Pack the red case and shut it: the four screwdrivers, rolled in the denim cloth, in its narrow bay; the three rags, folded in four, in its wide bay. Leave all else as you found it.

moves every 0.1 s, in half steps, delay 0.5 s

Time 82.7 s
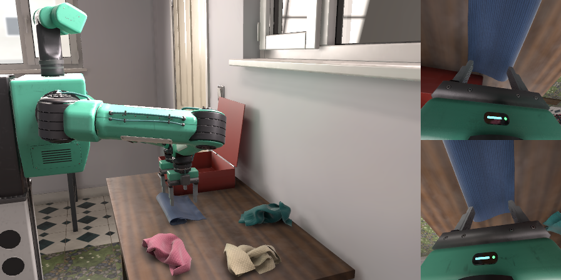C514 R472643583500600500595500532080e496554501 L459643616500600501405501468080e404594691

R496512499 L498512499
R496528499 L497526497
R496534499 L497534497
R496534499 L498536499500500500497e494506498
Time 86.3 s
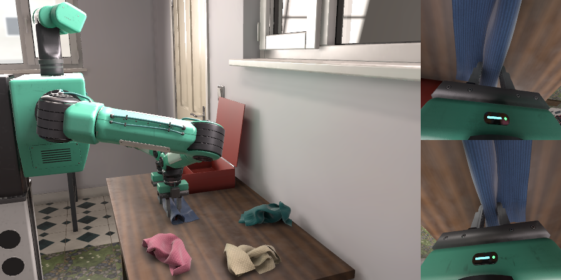C514 R464655581500600500595500532028e495562502 L452654613500600500405500468039e400599690

hold
hold
hold
R498488499e503488500 L498488499
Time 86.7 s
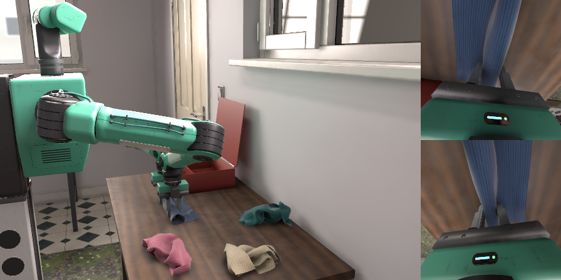C514 R464655581499600500595501532027e495562502 L452654613500600500405500468039e400599690

R497476497e504480498 L498474499
R495468496501500498504 L496466499500500500494
R493464496500498500500 L494464498500500500494
R493460496 L493460496500500500494
R491456498 L493456499
R488450505 L490450505500500500494
R484442516 L487442515
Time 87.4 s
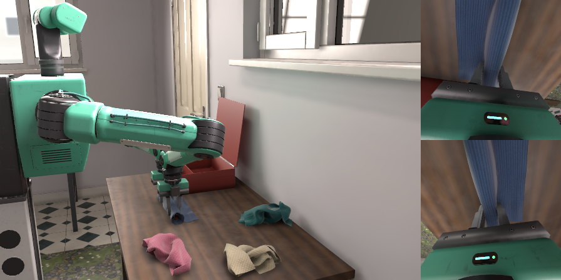C514 R464652581500600500595500531027e495560502 L452652613500600500405500468033e400598690

R478438529e501464533 L481436529500498500494
R475438539 L478436539
R475450545500500500504 L475450545500500500494
R477466549 L476468547
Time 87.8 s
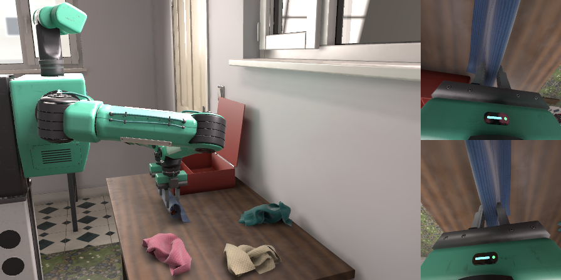C514 R463644581500600500595500532027e496555501 L451644613500600500405500468026e401596691

R483482538 L483484538500500500497
R491492516 L491494516
L497498500502500501497
hold
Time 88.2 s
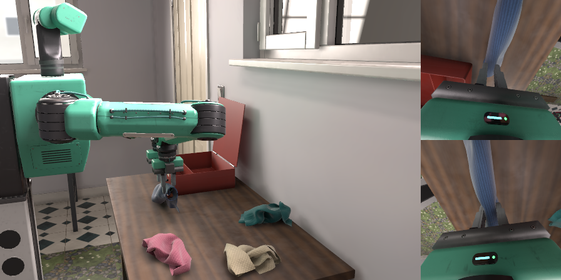C514 R458631587500600500595500532024e496548507 L447630619500600500405500468016e399589697

hold
hold
hold
hold
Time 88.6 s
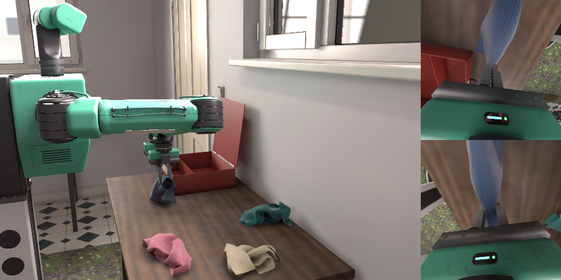C514 R455626595500600500595500532024e495547515 L443626627500600500405500468004e392585703

hold
hold
hold
hold
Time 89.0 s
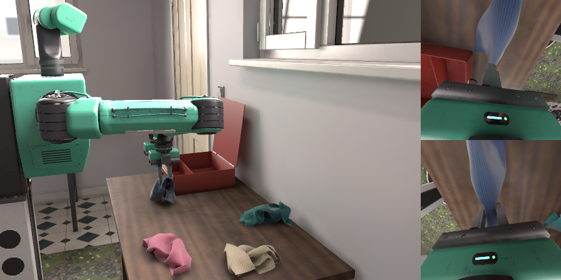C514 R455627595500600500595500532024e495547515 L444626627500600500405500468000e392585702

hold
hold
hold
hold
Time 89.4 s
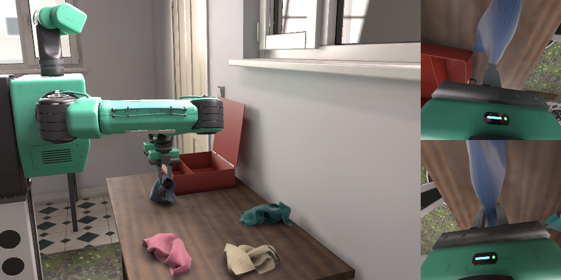C514 R455627595500600500595500532024e495547515 L444626627500600500405500468000e392585702

hold
hold
hold
R499506489 L490502505494500498500
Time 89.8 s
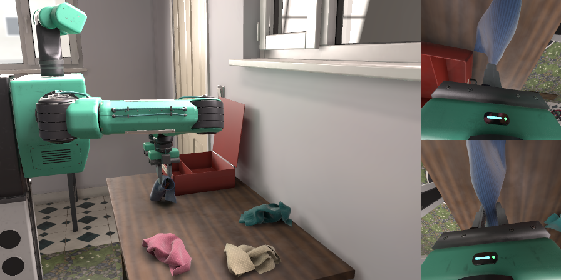C514 R455627595500600500595500532024e495547515 L444626627500600500405500468000e392585702

R501514480 L481508513487500494500
R500520479 L477512518482500493500
R498522477 L477512518482500493500
R498524477 L479514516482500493500
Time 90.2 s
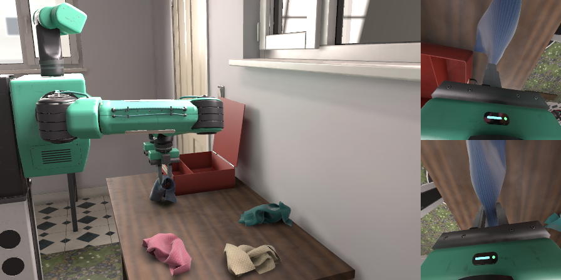C514 R455627595500600500595500532024e495547515 L444626627500600500405500468000e392585702

R500526479 L480514514480500493500
R498528480 L481516513480500493500
R497530479 L481516513480500493500
R496532481 L484518510480500493500
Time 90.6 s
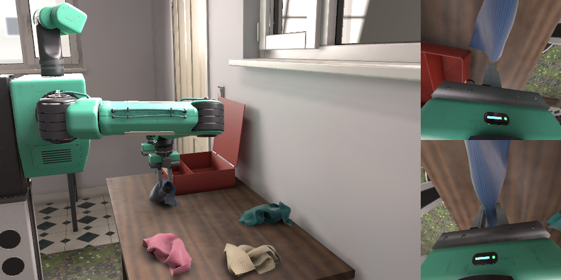C514 R456630592500600500595500532024e495549512 L440628629503600492405500468000e382584707

R494534482500500500504 L488520508480500493500
R494532485 L490520505480500493500
R496530489 L493518505481500492500
R498526490e499510502 L495520503482500493500
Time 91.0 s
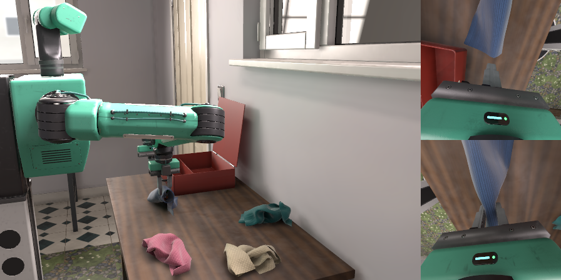C514 R455636587500600500595500532024e496552509 L436632633508597477405500468000e366581711

R496524492 L495522503484500494500
R495524493 L494522500485500496500
R495522493 L496520499487500494500
R497518495 L497520500487500494500
